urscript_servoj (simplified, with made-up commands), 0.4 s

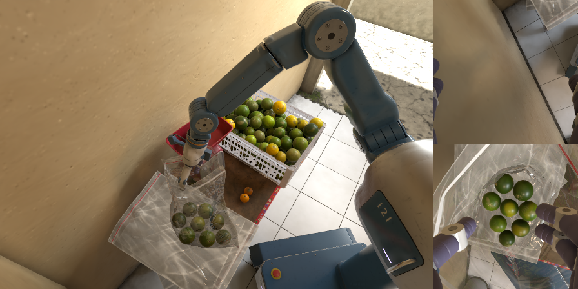R joints 147 19 101 -11 -34 117, 581 -291 258, 20 13 -97, -49 -84 -21, 61, tips 0 -39 146, 12 38 147, -12 38 147. L joints 172 7 89 9 -62 8, 570 211 533, 34 -24 -91, -93 -25 -28, 126, tips 0 75 145, 12 -74 147, -12 -74 147. Torso joints 623. Camera 604 135 960, -14 -60 -79, -98 18 4
right: servoj([2.5616, 0.3331, 1.7601, -0.1903, -0.5858, 2.0434])
right: rq_move(133)
right: set_thumb([0.000, -0.039, 0.146])
right: set_index([0.012, 0.038, 0.147])
right: set_middle([-0.012, 0.038, 0.147])
left: servoj([2.9960, 0.1182, 1.5559, 0.1543, -1.0825, 0.1337])
left: rq_move(0)
left: set_thumb([0.000, 0.075, 0.145])
left: set_index([0.012, -0.074, 0.147])
left: set_middle([-0.012, -0.074, 0.147])
set_torso([0.623])

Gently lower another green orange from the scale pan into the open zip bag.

right: servoj([2.7432, 0.4135, 1.7126, -0.3103, -0.7920, 2.1321])
right: rq_move(116)
right: set_thumb([0.000, -0.045, 0.146])
right: set_index([0.012, 0.044, 0.147])
right: set_middle([-0.012, 0.044, 0.147])
left: servoj([2.9958, 0.1170, 1.5557, 0.1550, -1.0819, 0.1338])
